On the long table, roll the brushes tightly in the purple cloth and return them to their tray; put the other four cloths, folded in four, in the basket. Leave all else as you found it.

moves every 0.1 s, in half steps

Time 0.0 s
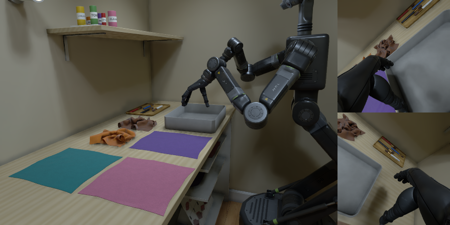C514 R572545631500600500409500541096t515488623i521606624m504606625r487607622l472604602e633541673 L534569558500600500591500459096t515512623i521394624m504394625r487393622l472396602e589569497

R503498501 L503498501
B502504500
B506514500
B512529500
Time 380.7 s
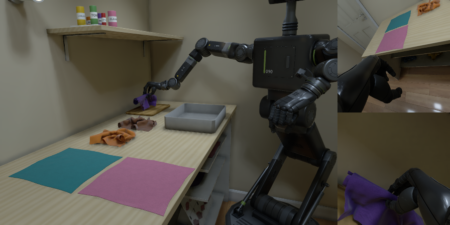C514 R457574671436574521431433528011t515524625i523550625m503550627r487556621l472549609e557498659 L589566440490599509598509518019t515477624i516430625m506457574r490460566l479461559e696527427

hold
hold
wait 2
R501504497499500498500
R501514497498500496500
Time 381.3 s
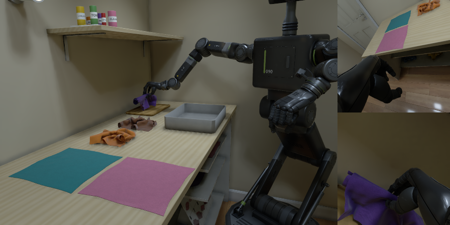C514 R457574671436574521431433528011t515524625i523550625m503550627r487556621l472549609e557498659 L589566440490599509598509518019t515477624i516430625m506457574r490460566l479461559e696527427

R503522497499500494500
R508524494499500494500
R518520490499498492500
R525514487496498491500
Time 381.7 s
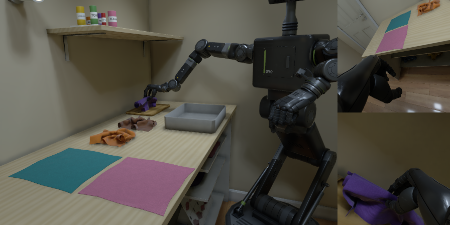C514 R459580670440578519428437529011t515524625i523550625m503550627r487556621l472549609e557500659 L589566440490599509598509518019t515477624i516430625m506457574r490460566l479461559e696527427

R529504487496500491500
R529502485496500491500
R526502489499500492500
R521500489499500492500
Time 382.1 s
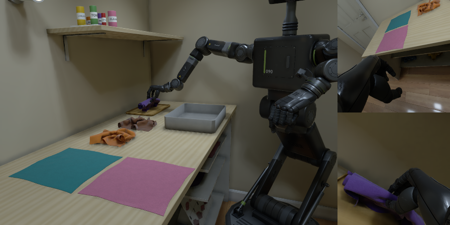C514 R465581668445582517424442530011t515524625i523550625m503550627r487556621l472549609e558495659 L590566440490599509598509518019t515477624i516430625m506457574r490460566l479461559e696527427

R512498493
R505498496
hold
hold
hold
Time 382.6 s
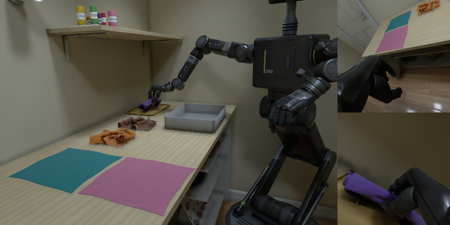C514 R466582667447583517423444531011t515524625i523550625m503550627r487556621l472549609e558494659 L589566440490599509598509518019t515477624i516430625m506457574r490460566l479461559e696527427

R507500495498500496500
R512504493497500493500
R518506490495498489500
R519508489495498489500
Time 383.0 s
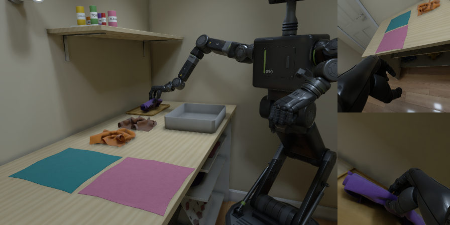C514 R468582666449585516421447531011t515524625i523550625m503550627r487556621l472549609e558493659 L589566440490599509598509518019t515477624i516430625m506457574r490460566l479461559e696527427

R521510489496500486500
R521512489496500486500
R519514489494500487500
R518514492495500489500
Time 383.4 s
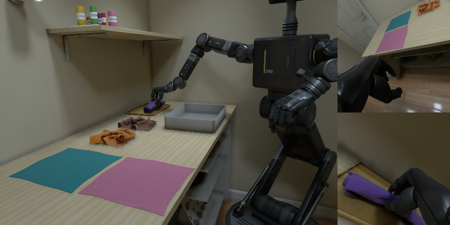C514 R473586664458590512416457533011t515524625i523550625m503550627r487556621l472549609e559490659 L589566440490599509598509518019t515477624i516430625m506457574r490460566l479461559e696527427

R515514494497500488500
R510512493498500490500
R507506495
R503500497
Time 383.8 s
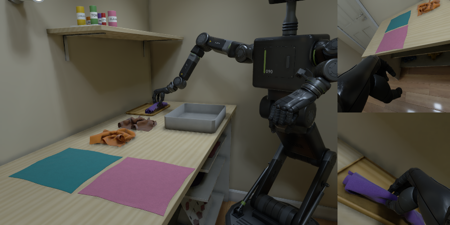C514 R475589663464593510414462534011t515524625i523550625m503550627r487556621l472549609e558490658 L589566440490599509598509518019t515477624i516430625m506457574r490460566l479461559e696527427

hold
hold
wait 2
Re508506508
Re514512513
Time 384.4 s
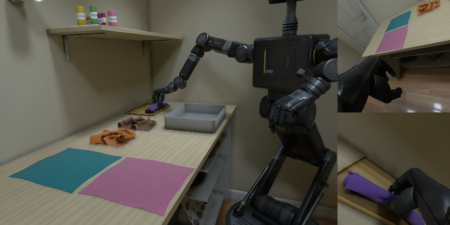C514 R475589663464593510414463534011t515524625i523550625m503550627r487556621l472549609e559490659 L589566440490599509598509518019t515477624i516430625m506457574r490460566l479461559e696527427

Re518514516
Re517514514
Re517514514
Re516514513
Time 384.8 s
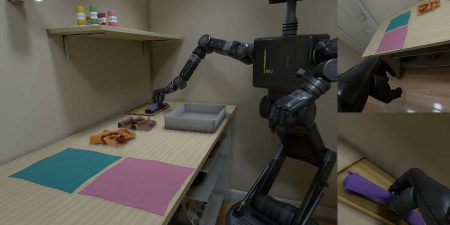C514 R475589663464593510414463534011t515524625i523550625m503550627r487556621l472549609e562493662 L589566440490599509598509518019t515477624i516430625m506457574r490460566l479461559e696527427

Re516514513
Re516516513
hold
Re513514510
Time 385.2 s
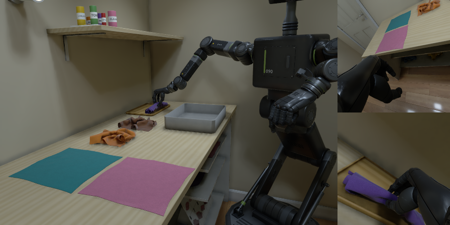C514 R475589663464593510414463534011t515524625i523550625m503550627r487556621l472549609e565496664 L589566440490599509598509518019t515477624i516430625m506457574r490460566l479461559e696527427

Re516516511
R501498497e518518512
R502502499e509514507
R499506498
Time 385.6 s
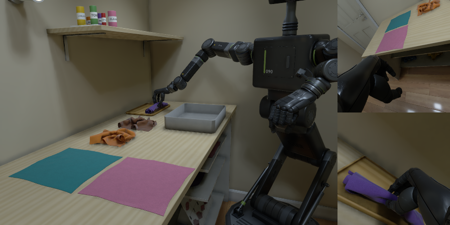C514 R476589663464593510414463534011t515524625i523550625m503550627r487556621l472549609e568499666 L589566440490599509598509518019t515477624i516430625m506457574r490460566l479461559e696527427

R496508500497500488500
R490504502492500477500
R486498504489500470500
R485496505488500468500
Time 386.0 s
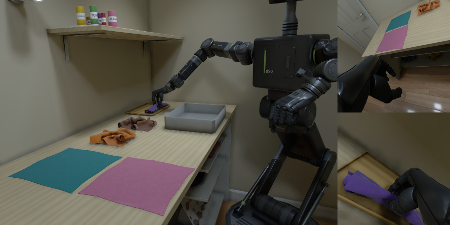C514 R474591664476597506410476535011t515524625i523550625m503550627r487556621l472549609e566498665 L589566440490599509598509518019t515477624i516430625m506457574r490460566l479461559e696527427

R486496502489500470500
R487498501491500474500
R487500501491500474500
R486500504490500472500
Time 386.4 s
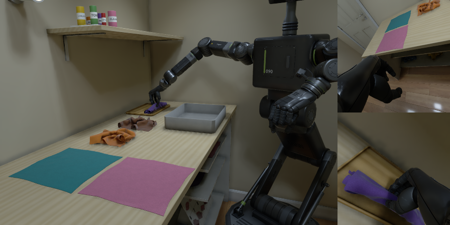C514 R472591665496600499407497536011t515524625i523550625m503550627r487556621l472549609e561498662 L589566440490599509598509518019t515477624i516430625m506457574r490460566l479461559e696527427

R486500504489500470500
R487502501488500466500
R487502499486500467500
R486504502488498466500
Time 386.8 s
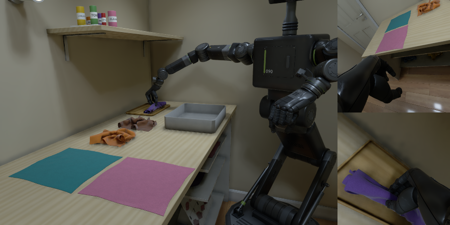C514 R470592665518598490409521536011t515524625i523550625m503550627r487556621l472549609e556507659 L589566440490599509598509518019t515477624i516430625m506457574r490460566l479461559e696527427

R486504504489498470500
R493504503491500474500
R492502506493500479500
R493504505494500481500
